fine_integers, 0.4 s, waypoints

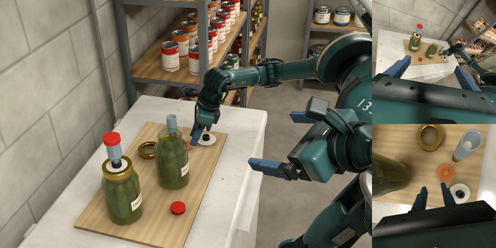R 477 -243 80, 35 -1 -94, -3 -100 0, 34. L 332 206 401, 55 -72 -43, -68 -68 27, 110. Base. Camera 465 723 797, 3 -82 -57, -100 0 -5
47688,-24342,7960,30886,-442,5513,3444,33195,20569,40143,21356,-6721,11578,11000,0,0,0

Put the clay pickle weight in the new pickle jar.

50338,-27493,8601,29188,-7521,5199,3444,33202,20572,40141,21357,-6720,11578,11000,-5,12,0
